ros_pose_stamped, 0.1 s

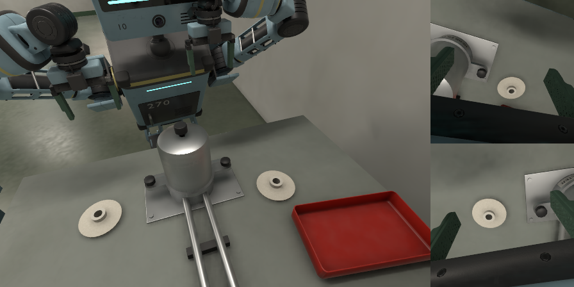R 365 -232 271, 0 0 -100, 0 100 0, 110. L 348 116 318, 0 0 -100, 0 100 0, 110. Base. Camera 959 -96 571, -72 24 -65, 36 93 -5
right_pose: {position: {x: 0.3647, y: -0.2324, z: 0.2713}, orientation: {x: 0.000, y: -1.000, z: 0.000, w: 0.000}}
right_gripper: {position: 0.1100}
left_pose: {position: {x: 0.3476, y: 0.1165, z: 0.3177}, orientation: {x: 0.000, y: -1.000, z: 0.000, w: 0.000}}
left_gripper: {position: 0.1100}
base: {forward: 0.0000, left: 0.0000, turn_left: 0.000}

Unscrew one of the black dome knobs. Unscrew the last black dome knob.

right_pose: {position: {x: 0.3639, y: -0.2331, z: 0.2714}, orientation: {x: 0.000, y: -1.000, z: 0.000, w: 0.000}}
left_pose: {position: {x: 0.3467, y: 0.1157, z: 0.3180}, orientation: {x: 0.000, y: -1.000, z: 0.000, w: 0.000}}
base: {forward: 0.0300, left: 0.0223, turn_left: -0.046}
